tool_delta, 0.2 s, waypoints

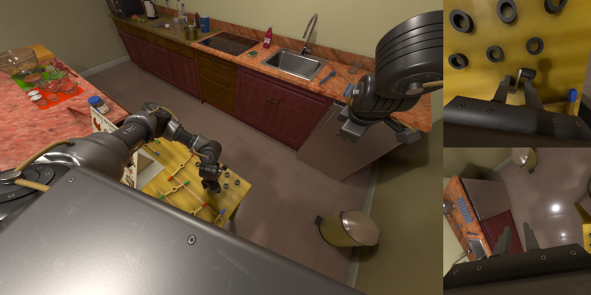R 392 343 304, 42 86 28, -60 49 -63, 26. L -47 743 276, 1 100 -1, 45 -1 -89, 30. Base. Head 22 54. Camera 763, 0 81 59, 100 0 0

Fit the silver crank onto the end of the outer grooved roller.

R500500500500499500500 L500500485500500500500 B500500500 E500500
